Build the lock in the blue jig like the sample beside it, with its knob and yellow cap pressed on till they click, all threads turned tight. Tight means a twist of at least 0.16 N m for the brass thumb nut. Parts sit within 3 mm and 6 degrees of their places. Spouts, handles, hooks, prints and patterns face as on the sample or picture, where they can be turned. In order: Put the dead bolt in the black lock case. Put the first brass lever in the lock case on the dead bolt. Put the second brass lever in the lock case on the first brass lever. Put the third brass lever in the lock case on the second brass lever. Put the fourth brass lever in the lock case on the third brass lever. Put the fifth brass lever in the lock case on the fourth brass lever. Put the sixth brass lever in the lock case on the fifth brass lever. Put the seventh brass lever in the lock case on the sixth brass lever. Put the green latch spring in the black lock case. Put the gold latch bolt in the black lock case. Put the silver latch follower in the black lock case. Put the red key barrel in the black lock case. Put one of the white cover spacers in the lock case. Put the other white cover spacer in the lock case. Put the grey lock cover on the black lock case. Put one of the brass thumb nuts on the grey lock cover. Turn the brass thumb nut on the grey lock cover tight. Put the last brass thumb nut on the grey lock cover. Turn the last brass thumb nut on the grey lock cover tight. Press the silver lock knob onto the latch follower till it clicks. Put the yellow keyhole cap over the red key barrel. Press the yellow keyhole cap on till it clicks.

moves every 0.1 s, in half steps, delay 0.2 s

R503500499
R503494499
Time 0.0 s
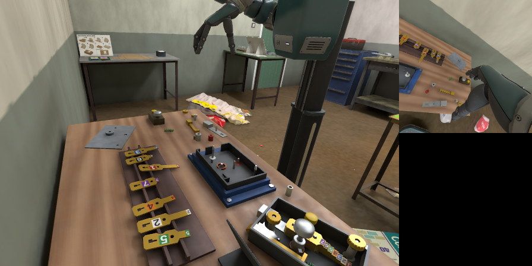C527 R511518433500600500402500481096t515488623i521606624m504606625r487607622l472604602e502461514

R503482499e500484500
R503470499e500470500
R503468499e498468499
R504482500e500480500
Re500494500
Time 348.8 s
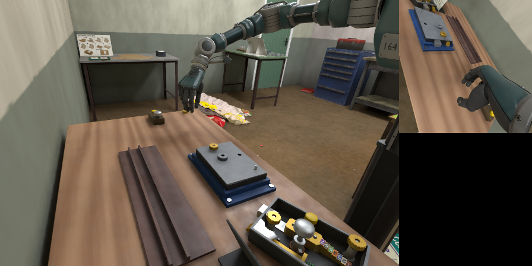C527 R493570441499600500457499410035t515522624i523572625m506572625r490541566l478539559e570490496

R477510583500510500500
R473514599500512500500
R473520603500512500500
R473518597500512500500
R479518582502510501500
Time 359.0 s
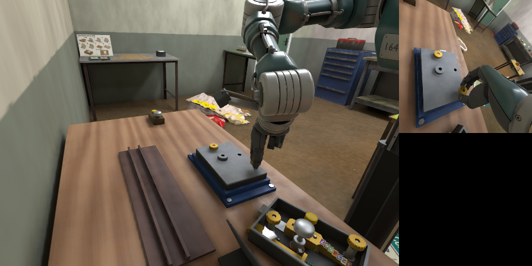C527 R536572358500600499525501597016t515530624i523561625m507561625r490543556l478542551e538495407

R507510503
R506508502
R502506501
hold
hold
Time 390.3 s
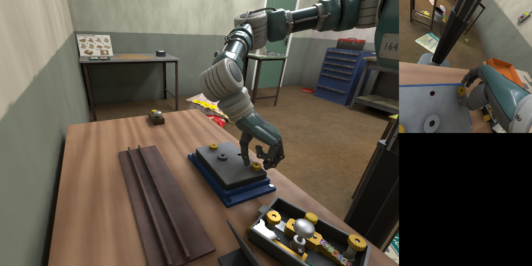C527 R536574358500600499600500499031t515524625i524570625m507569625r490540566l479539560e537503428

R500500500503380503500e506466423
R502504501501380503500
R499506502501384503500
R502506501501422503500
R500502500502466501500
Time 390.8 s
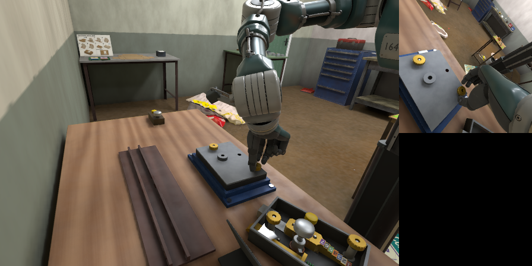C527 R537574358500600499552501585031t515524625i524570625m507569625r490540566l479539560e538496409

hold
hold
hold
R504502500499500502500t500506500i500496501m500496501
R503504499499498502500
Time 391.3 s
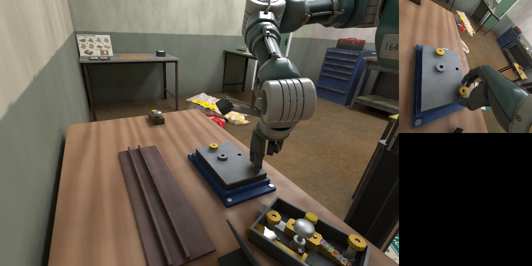C527 R536575358500600500520500598031t515524625i524570625m507569625r490540566l479539560e539495406

R503504499t500506500i500495500m500496500
Rt500502500i500493500m500494500
Rt501506498i499495499m499497499l500501499
R502500501500508500500t502515495i499493497m499494497r500500497l500500498e500496500
R503500499500546500500t502520493i499493497m499493496l501500497e500508504
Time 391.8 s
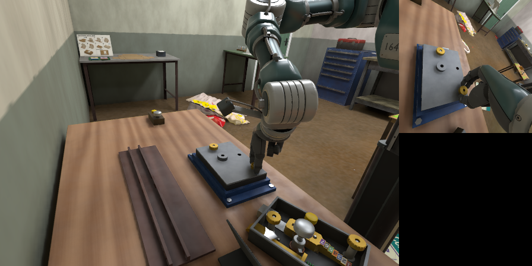C527 R536576358499600500519501598021t515529625i524566626m507565625r490540566l479539560e539495406

R503498499500588500500r500500497l501500497
R502498501500614500500t501519494i499492498m500492497r500500497
R504498501498618499500t501520493i498490497m500490496r500500497l501501497e494526555
R504498501498620499500t502522491i498489496m500489495
R504498500498620499500t502525490i498489496m500488495r500501497l500500498e494514583
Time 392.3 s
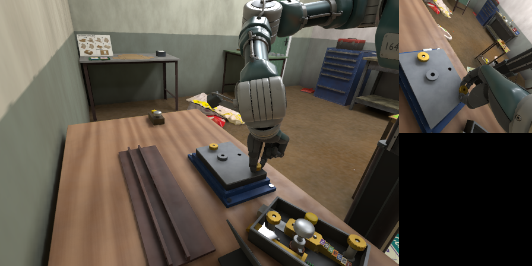C527 R536576358499600500564501577016t515532624i524563625m506564625r490540562l479539556e538499410

R503498499500620500500t503526490i498488496m499487495l500500498
R503498499499618502500r500501497l500500498
R503498497497618501500e508506608
R503498497497620501500
R501498498498620499500t502525490r500501499l500501499e515486600
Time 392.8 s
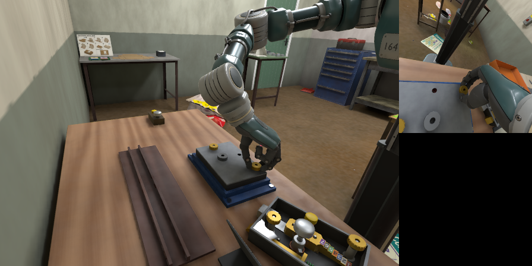C527 R536576359499600500599501485015t515532624i524562625m506563625r490541558l479540553e538503431

R501498496498616499500t502524491m500489495
R501498496498596499500e507458554
R501498496500574500500t502522492i498489496r499501499l500501499
R500498496500562500500
R501498496499560502500t503521493m501490496r500501499e500470511
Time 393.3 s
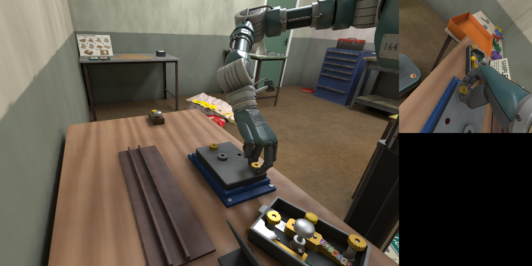C527 R536576359499600500543501409015t514532624i524562625m505562625r490542557l478541551e541498453

R501498496497558501500i498490497e507500520
R503498497498558499500e518544531
R503500497500558500500m500491496e529580537
R501500496500560500500t503520493i498492497m500492496e535596531
R501500498502574501500t503518494m500493497
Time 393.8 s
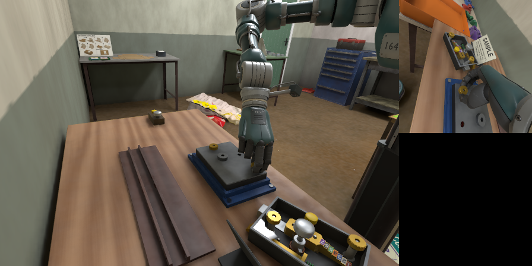C527 R536576359499600500493500400015t514531624i525561625m506562625r490543556l478542551e542495458

R501500498500590500500i498493497
R501500498499606502500
R501500498499616502500t504520493i497492497m500491496
R499500497502620501500t504521492i497490497e511580416
R499498497502622501500t504523492m499490496e503560398
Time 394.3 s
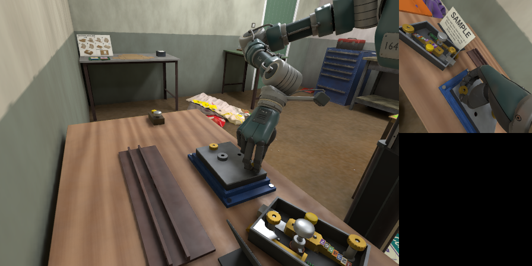C527 R536576359499600500439499421015t514531624i525561625m506563625r490543556l478542551e549517460

R501498498502610501500t504524491i498489497m499489496
R501498498502586501500t504525491e509538420
R500498500502568501500t505524491
R502500501502560501500t505522492i498491497m500491496e501510442
R502500501503550499500t505520493i498493497m500493496e476472452
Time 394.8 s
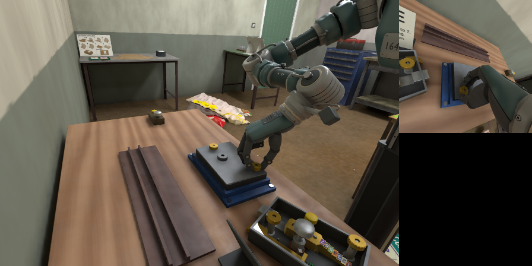C527 R536576358499600499401499512015t513531624i524561625m505562625r490543556l478542551e552532439

R500498500503528499500t505518494m501493497
Rt504517495
Rt505520494e495492496
Rt505522492i499491497m500491496
hold
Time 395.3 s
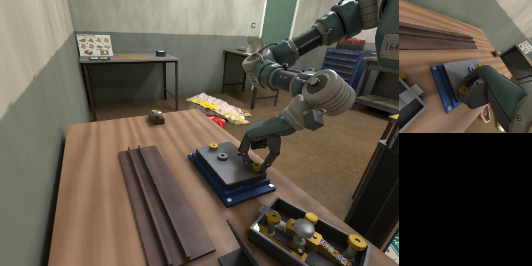C527 R536576358499600499410499543016t514531624i523561625m506562625r490543556l478542551e549530430

Rt503518494i499493498m500493497
Rt501506498i499498499m500497499
R500498500t500499500i499500500m500501500
R500494500t500499500i499501500
R502492501503494499500t500499500i500502500m500502500
R504490500503458499500t500499500i500503500m500503500
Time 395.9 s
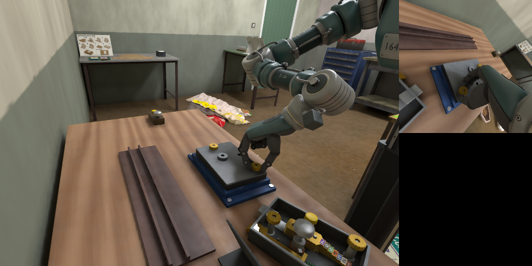C527 R536576358499600499410499543019t514528624i524562625m506563625r490543556l478542551e549529430

R504492501503414499500t500496500i500506500m500505500r500500501l500500501e479450571
R501494503502388501500t501495500i500506500m500505500r500500503l500499503e478432596
R501498503500382500500t501497500r500499504l501497504
R503500499500380500500r500498507l501498505e495430601
R505500498501380498500r500499504l500499503
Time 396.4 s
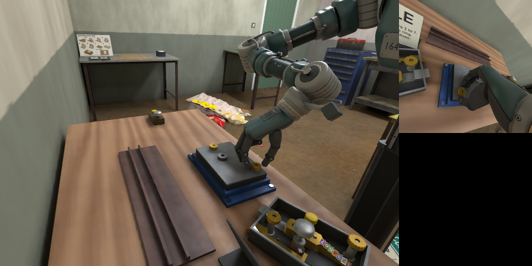C527 R536574359499600500401499486029t514524624i524568625m506569625r490542558l478541552e545521441

R503500497501382498500r499501504l500500502e496422565
R503500499501388498500r500500502l500500502e489412539
R501498498498408499500r500500502
R501498498498430499500l501500502
R501500498498444499500r500499501e481430476
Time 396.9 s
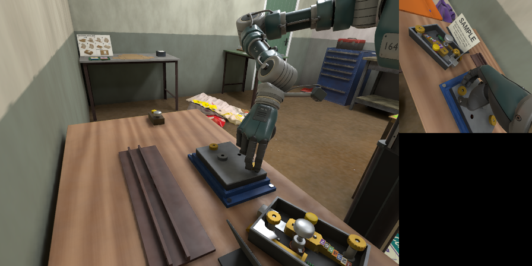C527 R536574359499600501458501409031t515524624i524569625m506570625r490541564l478539557e544502459

R501498498498450499500r500499501l500500502
R501498498500452500500l500500501
R501498498500452500500r500500501e494488483
R501500498500450500500e504540506
R504500500500448500500e511572517
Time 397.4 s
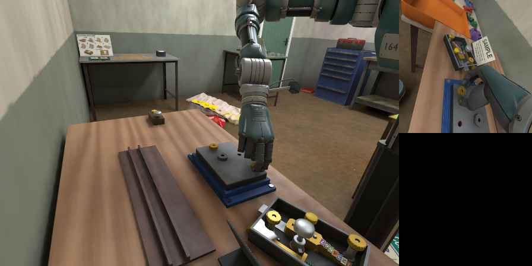C527 R536574359499600500504500400031t515524624i524569625m506570625r490540566l478539559e539485454

R506500500500446500500e510576506
R505500498500436500500e509578488
R503500497502414501500e501570458
R503500497502392501500
R503498497500382500500
